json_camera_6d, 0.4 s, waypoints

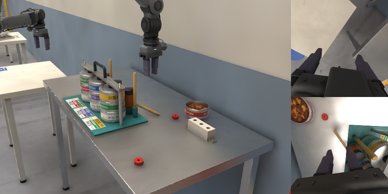R 23 -110 1255, 0 93 38, -72 26 -65, 36. L -684 -332 1876, 0 93 38, 82 22 -52, 94. Base. Camera 583, 0 -93 -38
{"right": {"position": [0.023, -0.110, 1.255], "rotation": [0.696, 0.271, -0.665, -0.718, 0.260, -0.645], "gripper": 0.036}, "left": {"position": [-0.684, -0.332, 1.876], "rotation": [0.566, -0.310, 0.764, 0.824, 0.216, -0.523], "gripper": 0.094}, "base": [0.000, 0.000, 0.000]}

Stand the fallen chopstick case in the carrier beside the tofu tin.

{"right": {"position": [0.023, -0.109, 1.254], "rotation": [0.696, 0.271, -0.665, -0.718, 0.261, -0.645], "gripper": 0.036}, "left": {"position": [-0.684, -0.331, 1.875], "rotation": [0.566, -0.309, 0.764, 0.824, 0.217, -0.523], "gripper": 0.094}, "base": [0.023, 0.012, 0.021]}
